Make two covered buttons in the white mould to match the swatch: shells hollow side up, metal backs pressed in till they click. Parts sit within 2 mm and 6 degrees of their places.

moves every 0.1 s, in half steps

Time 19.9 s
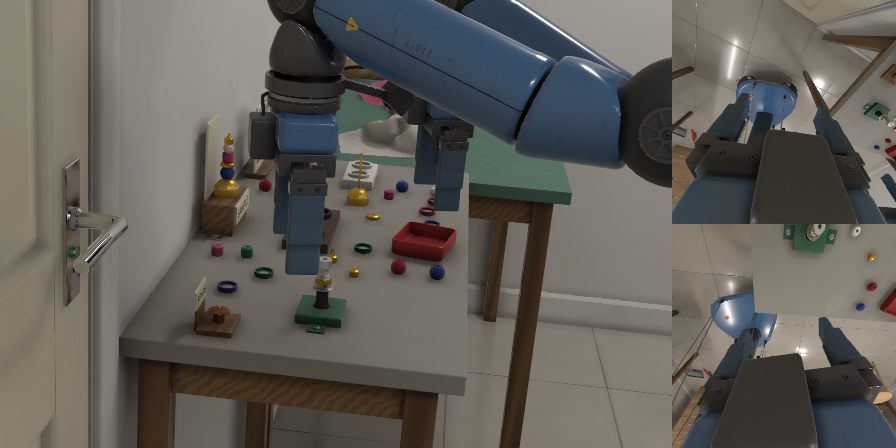C518 R537596571500600500485500599094e605563536 L498587490500600500485500599094e568543455

R500500500500500500460
R488502507500500502460
R469504516502502502460
R444508527
R422512539500502500460
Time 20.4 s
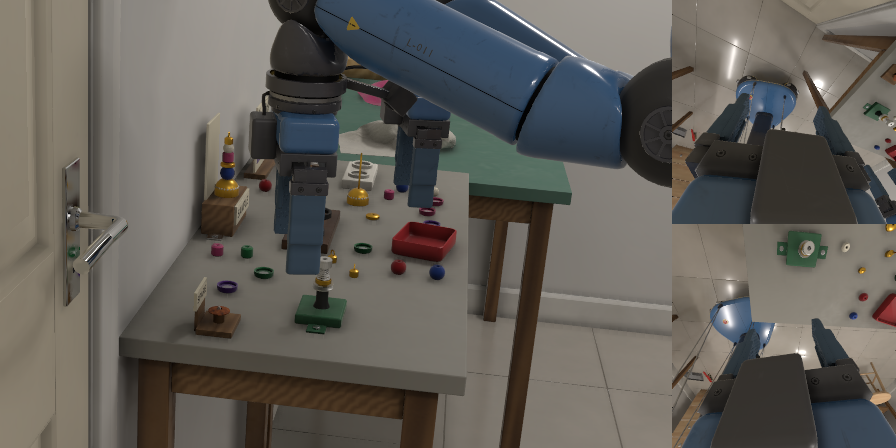C518 R528598575499600501486499599069e599563539 L498587490500600500485500599094e568543455

R407514548498504498465
R397516552498506498500
R393516553
R395514552500504502500
R395514552502504502500
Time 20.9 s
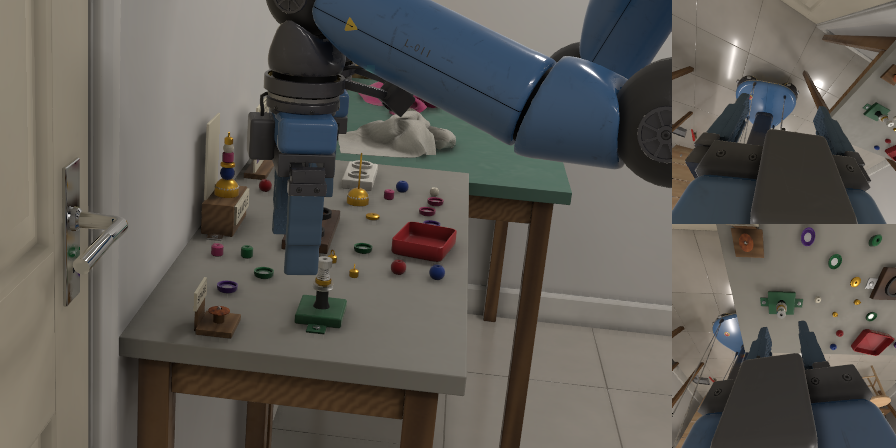C518 R500602589501600499490501600041e573556553 L497587490500600500485500599094e568543455

R395514552502504502500
R401514548500504502500
R412512543500504502500
R432510536
R453506525502502502500
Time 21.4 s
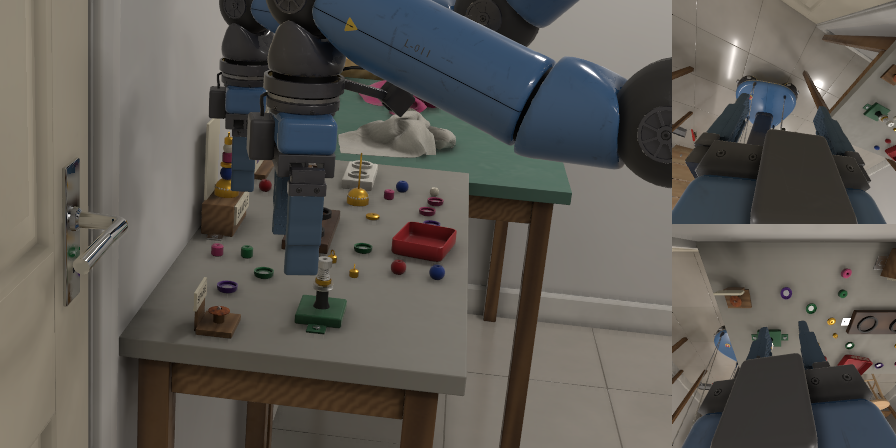C518 R477606601500600500493500600041e549540565 L497587490500600500485500599094e568543455

R475502514
hold
hold
R502500498500500500500
R500500500
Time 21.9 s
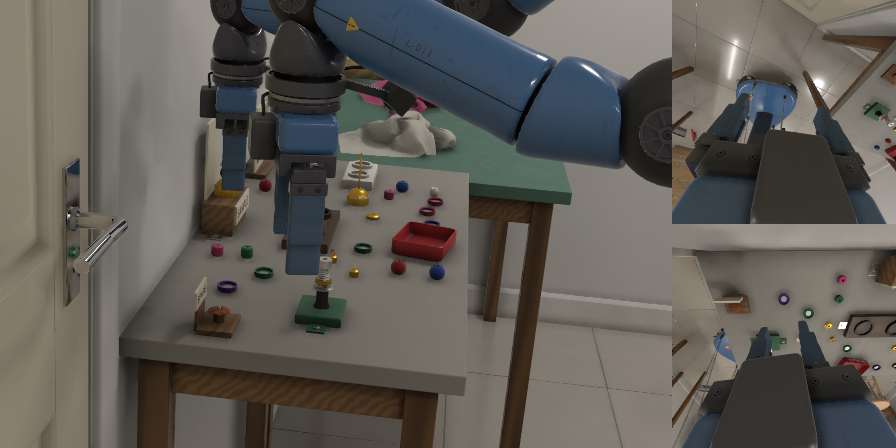C518 R475606602500600500494500600041e545536566 L498587490500600500485500599094e568543455

hold
hold
R500504500 L502504500
R502514500e500516500 L502514500e500516500
R502528500e502534500 L502530500e500532500
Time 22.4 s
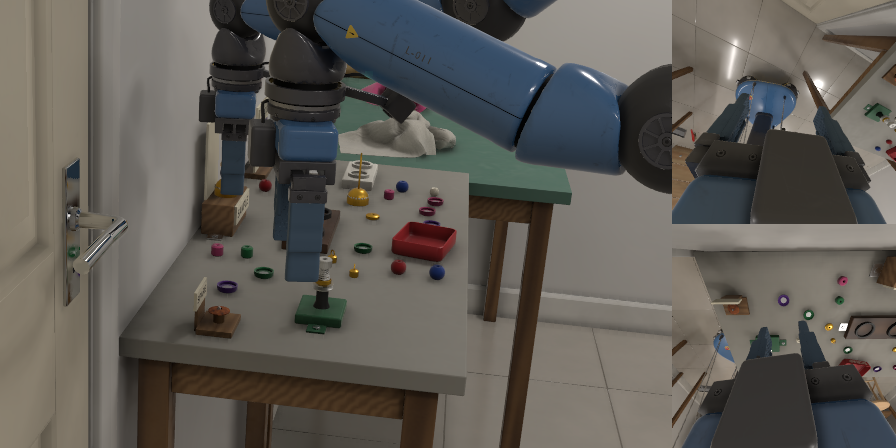C518 R475609602500600500494500600041e545537566 L498589490500600500485500599094e568544455

R500542498e500542500 L500542500e500542500
R498552500e498538502 L498550500e502542500
R498548500e498538502 L498548500e500542500
R500542500e500540500 L500542500e500542500
R502538500e502542500 L502538500e500542500
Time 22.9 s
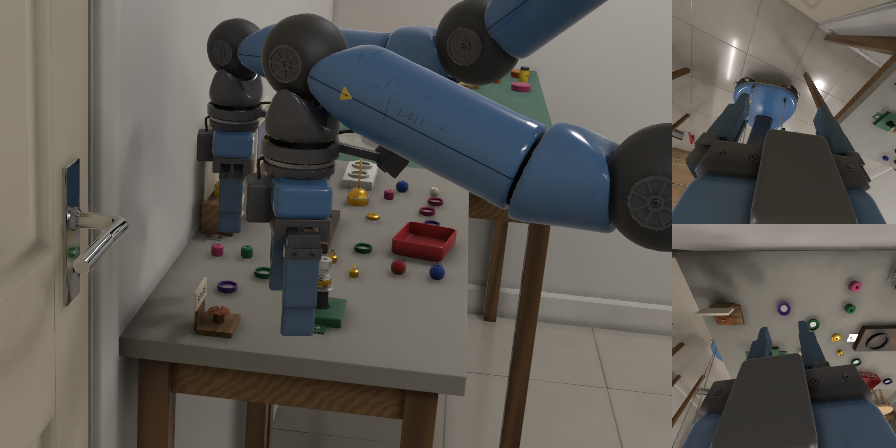C518 R474622602500600500494500600041e545548566 L497602490500600500485500599094e568556455

R502538500e502542500 L502538500e500542500
R502540500e500542500 L500540500e500542500
R500540500e500542500 L500540500e500542500
R500538500e500542500 L500536500e500542500
R500530500e502544500 L500528500e498540500
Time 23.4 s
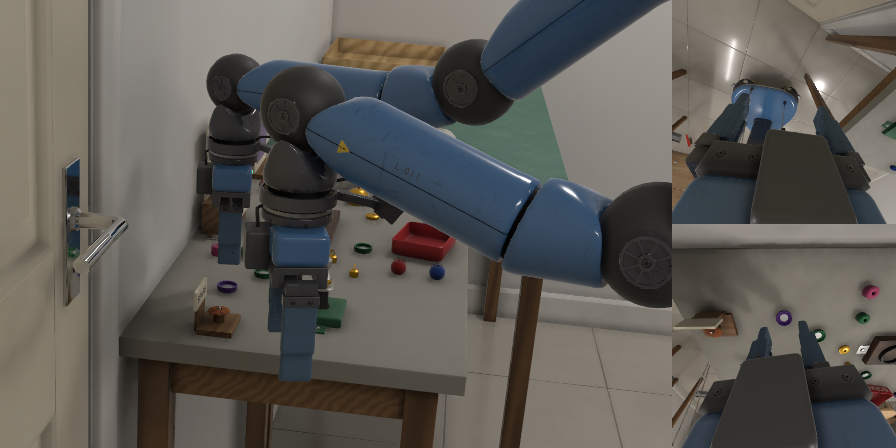C518 R474632602500600500494500600041e545560566 L498613490500600500485500599094e568568455

R502516498e502530500 L500516500e498526500
hold
R500498500
L502500498
hold
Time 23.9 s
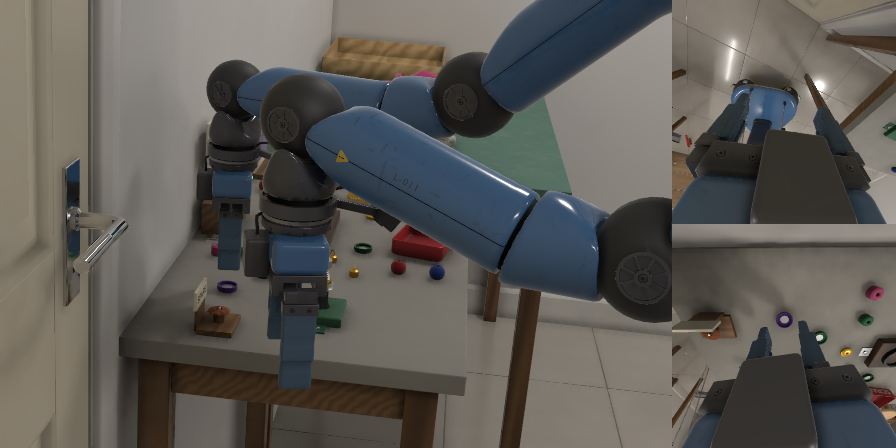C518 R474633602500600500494500600041e545564566 L498614490500600500485500599094e568571456

R500500500500500500496
R500508500
R500520500
R500528500
R500530500
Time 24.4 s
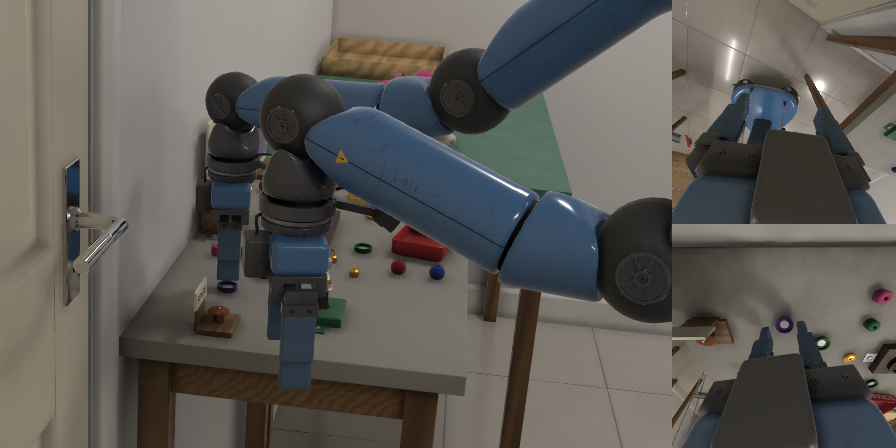C518 R474638602500600500494500600037e544563567 L498614490500600500485500599094e568571455

R500528500
R498524502
R500516500
hold
R500500500
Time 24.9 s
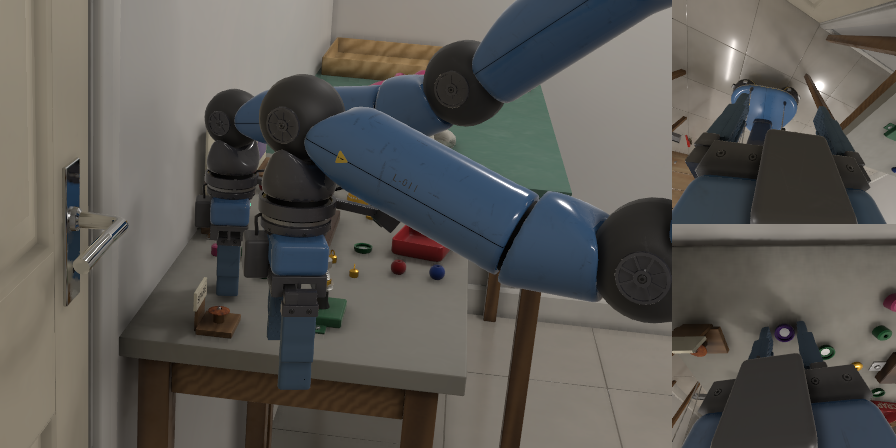C518 R474643602500600500494500600037e543561568 L498614490500600500485500599094e568571455

R500500500500500500486
R500500500
hold
hold
R500500500
hold
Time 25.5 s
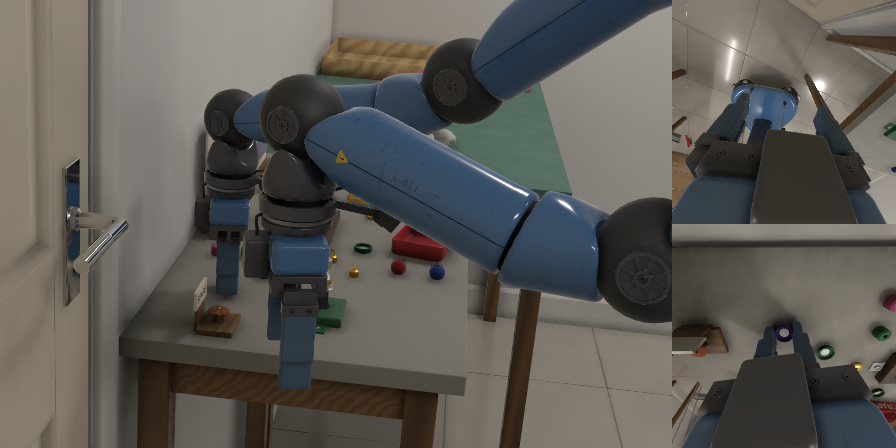C518 R474643602500600500494500600026e542560568 L498614490500600500485500599094e568571455

R500500500500500500496
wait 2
R500478500 L495492488
R502452502 L488484475
R516430507 L484478465
R535420514 L486474461
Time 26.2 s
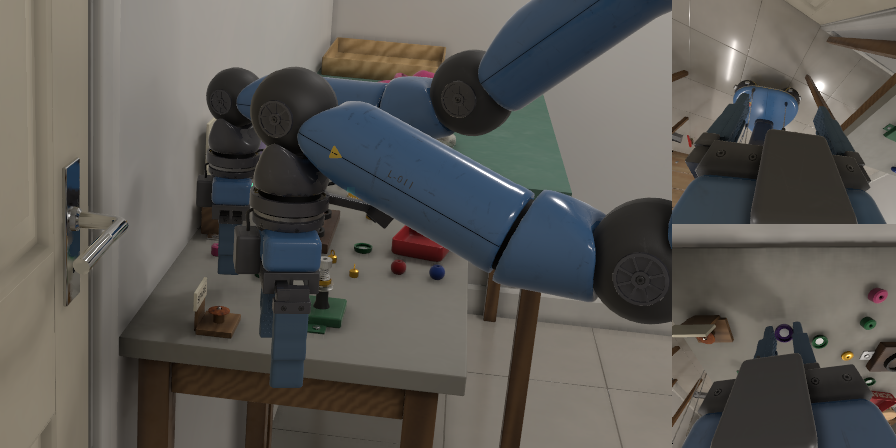C518 R475634603500600500494500600026e546564566 L495612485500600500485500599094e567570454

R566430530 L488478467
R593446543 L491486479
R607454550 L495492490
R607454552
R605454550502500502500
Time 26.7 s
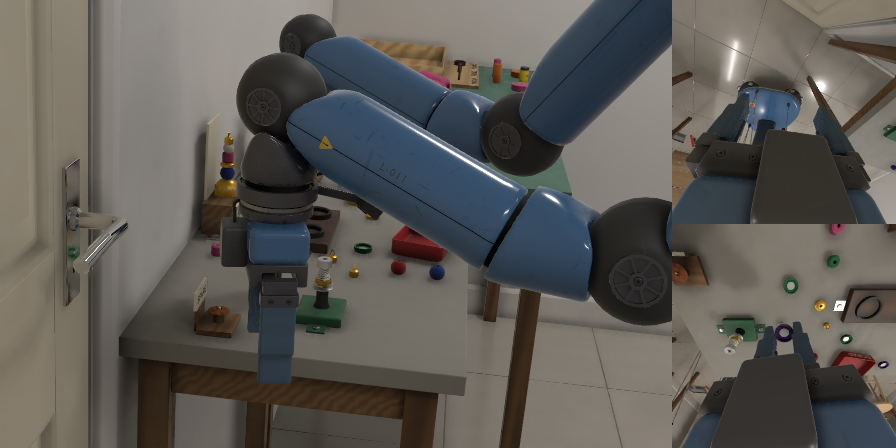C518 R499618614499600500494500600026e562575567 L493608480500600500485500599094e565570452

R603456550504500506500
R595460546508500508500
R581464541513500509500
R560474530512502507500
R539484522508502504500
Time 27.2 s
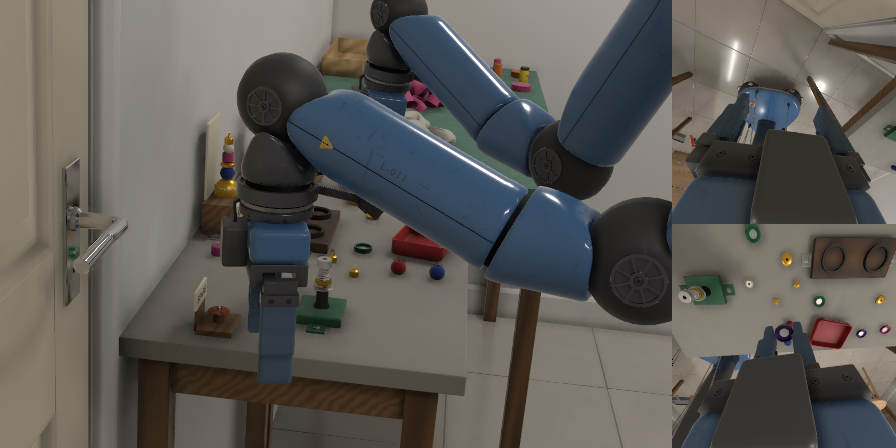C518 R522607625492599509494491599026e576581566 L493608480500600500485500599094e565570452

R519492511504500502500
hold
hold
hold
hold
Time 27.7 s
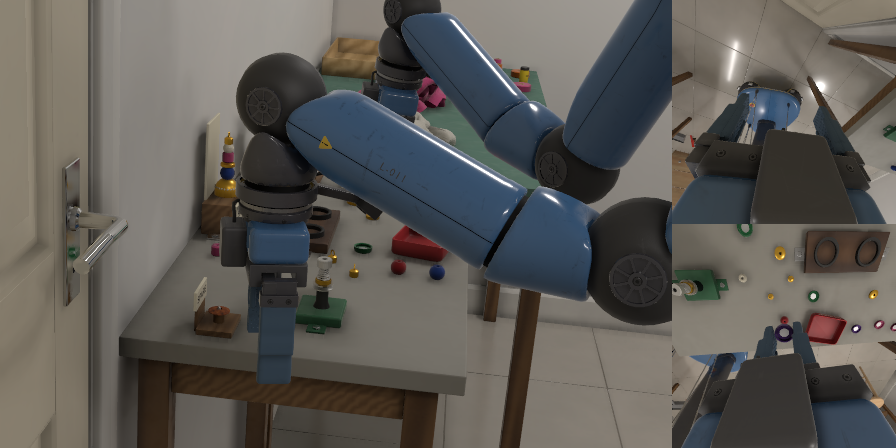C518 R524606627491599510495489599026e577582566 L493608480500600500485500599094e565570452

B500497500
B499492500
B498487500
B498481500
B497476500
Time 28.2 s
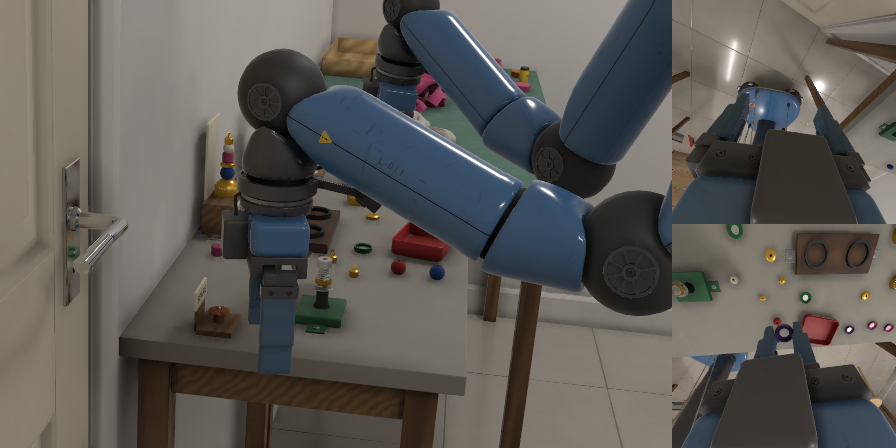C518 R524606633491599511495489599026e577582571 L493608486500600500485500599094e565570457

B496471500
B496467500
B496463500
B495460500
B495456500
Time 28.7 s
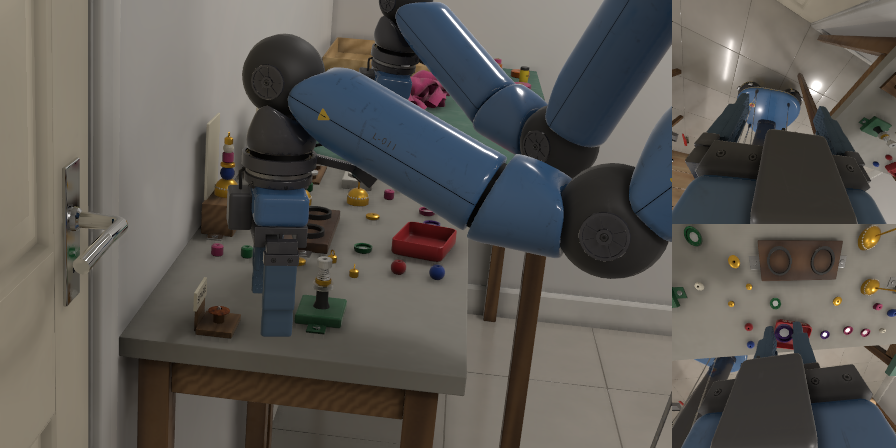C518 R523606653491599510495489599026e577582590 L492608506500600500485500599094e565570476

B495454500
B494452500
B494450500
B494448501
B494448501
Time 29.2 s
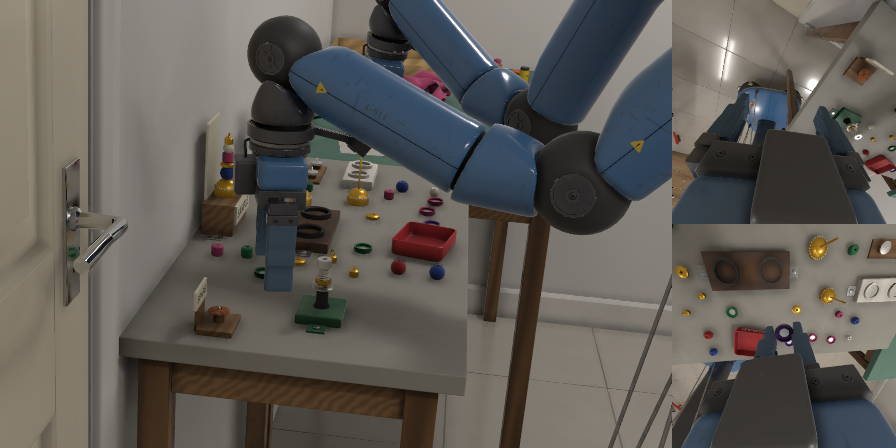C518 R522606681491599510494489599026e575582618 L491608534500600500485500599094e564570503

B493449500
B494450500
B494451500
B494452500
B494455500
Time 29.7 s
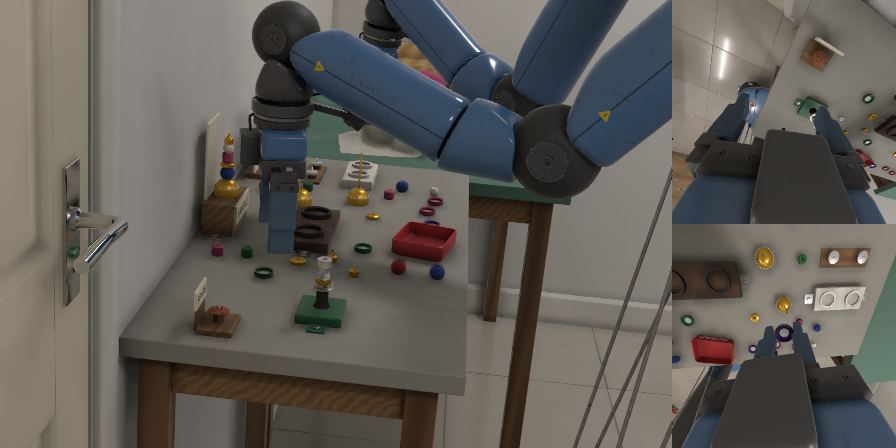C518 R521607709491599510494489599026e575582646 L491608562500600500485500599094e563570531

B495458500
B496461500
B496465500
B496469500
B497474500
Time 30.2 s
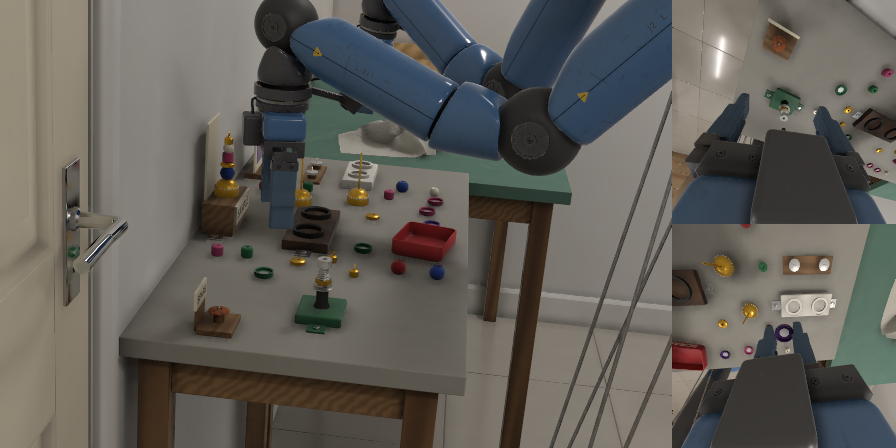C518 R520607729491599510494489599026e574582666 L490608582500600500485500599094e562570552

B498479500
B498484500
B498489500
B499494500
hold
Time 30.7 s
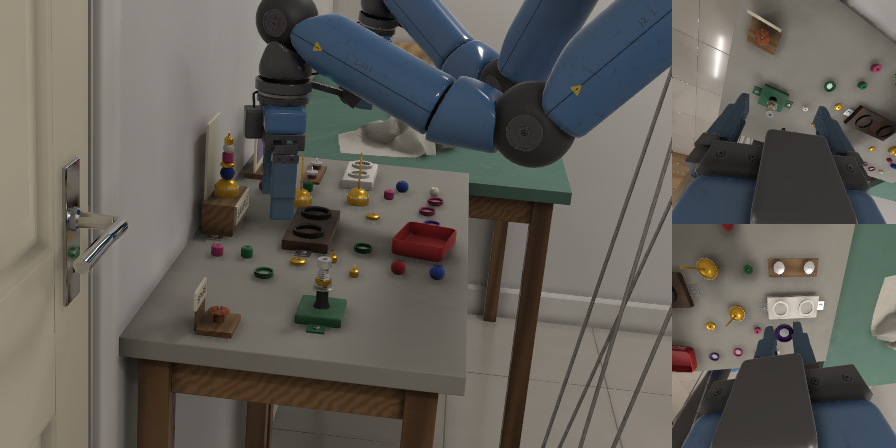C518 R520607735491599510494489599026e574582674 L490608588500600500485500599094e562570560

hold
hold
hold
hold
R500504502
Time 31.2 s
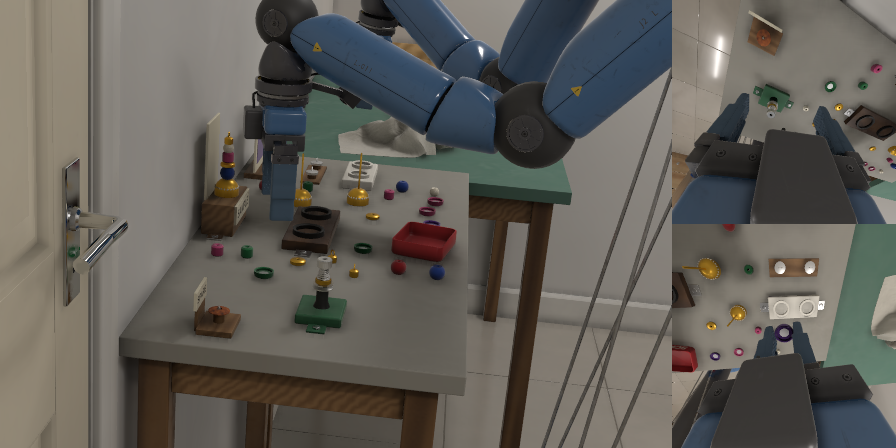C518 R520607735491599510494489599026e574582674 L490608588500600500485500599094e562570560

R500518502498500498500
R502536500496500496500
R502560500494500494500
R502576502492500492500
R502578502490500493500
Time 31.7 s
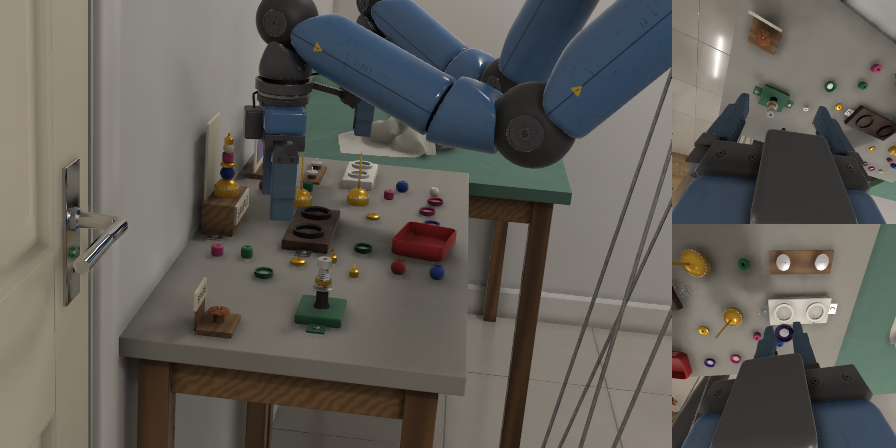C518 R521621735496600504494496600026e574582674 L490608588500600500485500599094e562570560

R500570502492500492500
R500554502494500494500
R502536500496500496500
R502516498
hold
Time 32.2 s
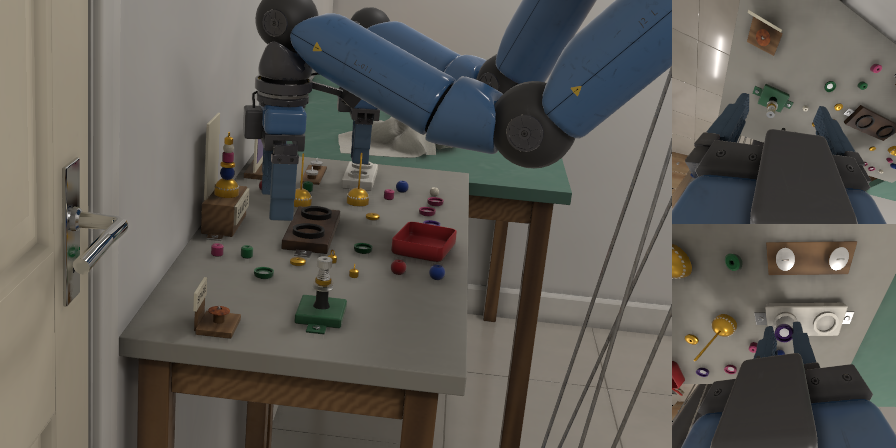C518 R521632735500600500494500600026e573581676 L490608588500600500485500599094e562570560

hold
hold
R500512502
R502526504
R502526504
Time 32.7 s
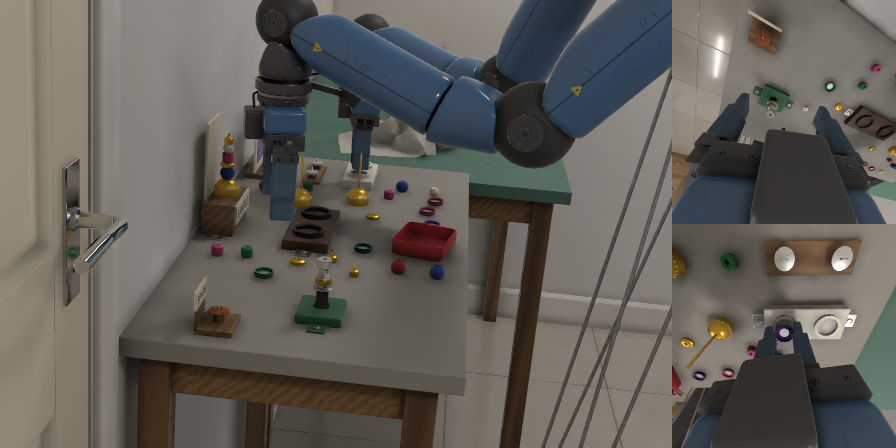C518 R521636736500600499494501600026e573581676 L490608588500600500485500599094e562570560

R500520502500500500510
R500512500500500500508
hold
hold
hold
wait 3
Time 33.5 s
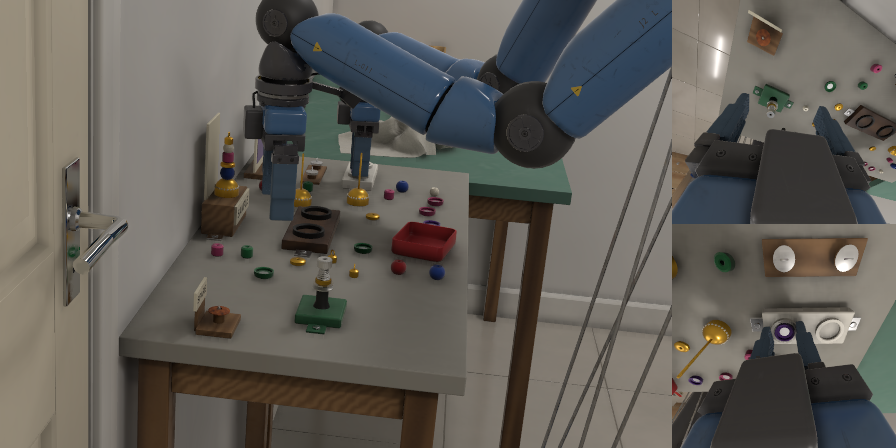C518 R521638736500600499494501600034e573581676 L490608588500600500485500599094e562570560

R500478500
R504458494500500500507
R518460465502504498500
R538476430500508494500
R550490405500508492500
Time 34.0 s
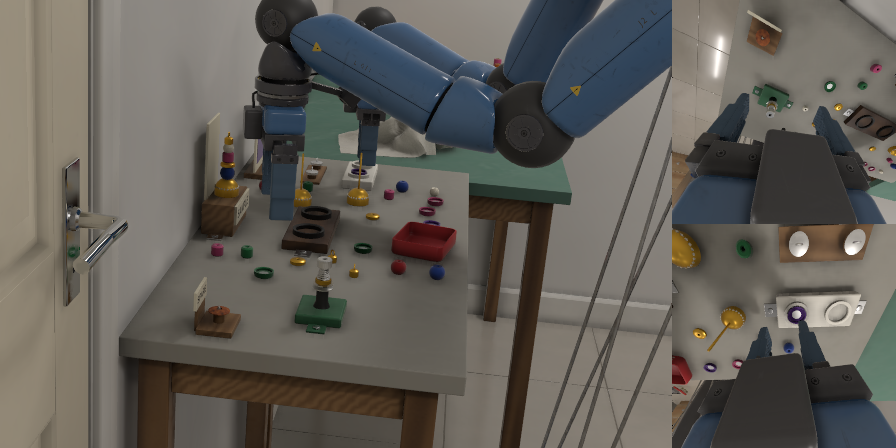C518 R525631728502600500497500600041e577584670 L490608588500600500485500599094e562570560

R556496394500508492500
R560500390500510492500
R560502390500510492500
R558502392502510494500
R556502394502510496500
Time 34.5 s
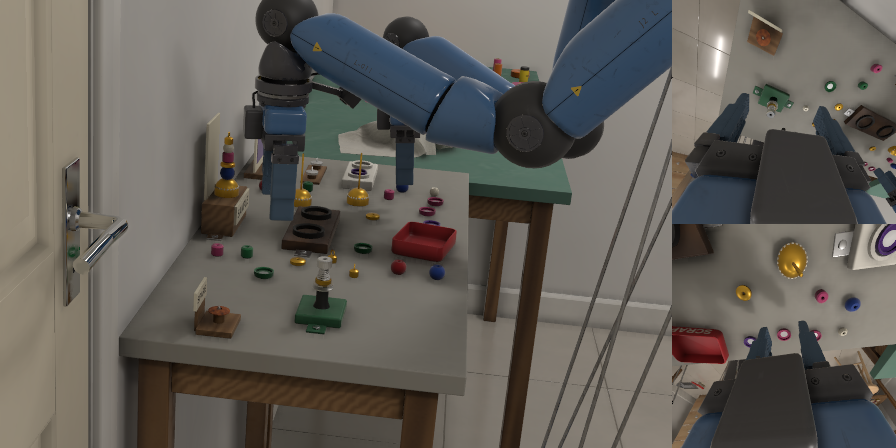C518 R540630699508600501506499600041e595590649 L490608588500600500485500599094e562570560

R552508405500510496500
R543516421498508494500
R525528452496504492500
R509532481496502494500
R502522496
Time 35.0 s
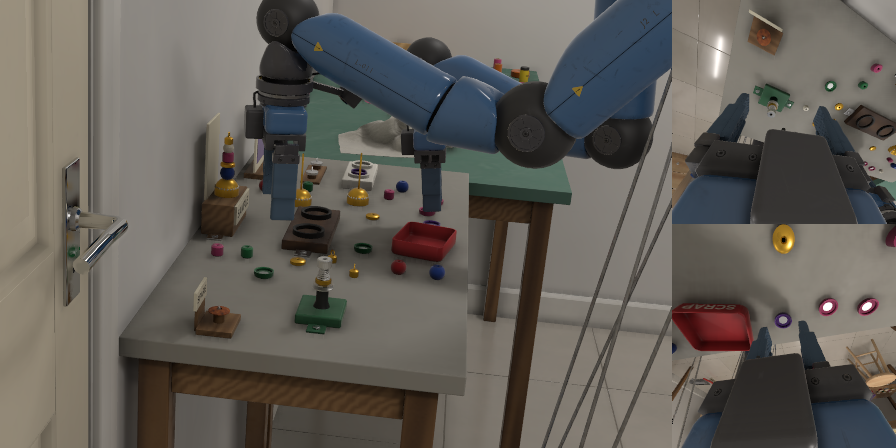C518 R549635682513599499511499599041e608590640 L490608588500600500485500599094e562570560

R502508500498500498500
hold
R500498500
hold
hold
